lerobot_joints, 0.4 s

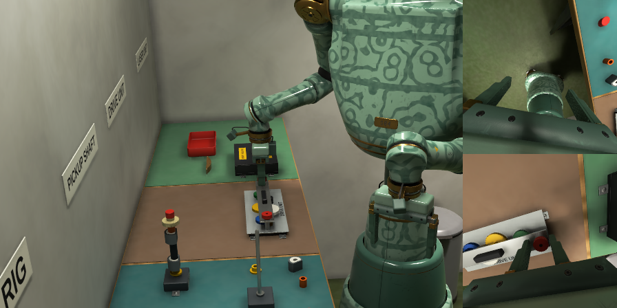R joints -38 5 25 122 52 -103 73, 122 -381 61, 1 0 -100, -85 -52 -1, 37. L joints 13 -2 -17 97 55 -139 71, 388 137 125, 0 0 -100, 0 -100 0, 110. Torso joints 492. Base. Camera 1497 507 808, -75 -54 -38, -57 82 -6
{"right_j1.pos": -38.2, "right_j2.pos": 5.4, "right_j3.pos": 25.0, "right_j4.pos": 121.6, "right_j5.pos": 52.1, "right_j6.pos": -103.3, "right_j7.pos": 72.6, "right_grip.pos": 34, "left_j1.pos": 13.0, "left_j2.pos": -1.8, "left_j3.pos": -17.5, "left_j4.pos": 97.0, "left_j5.pos": 54.7, "left_j6.pos": -138.6, "left_j7.pos": 71.0, "left_grip.pos": 100, "t1.pos": 492.0, "forward.pos": 0.0, "left.pos": 0.0, "turn_left.pos": 0.0}

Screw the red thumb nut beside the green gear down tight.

{"right_j1.pos": -45.5, "right_j2.pos": 23.3, "right_j3.pos": 14.8, "right_j4.pos": 121.5, "right_j5.pos": 54.9, "right_j6.pos": -91.4, "right_j7.pos": 31.0, "right_grip.pos": 34, "left_j1.pos": 13.0, "left_j2.pos": -1.8, "left_j3.pos": -17.5, "left_j4.pos": 97.0, "left_j5.pos": 54.7, "left_j6.pos": -138.6, "left_j7.pos": 71.0, "left_grip.pos": 100, "t1.pos": 492.0, "forward.pos": 0.0, "left.pos": -0.2, "turn_left.pos": 0.0}
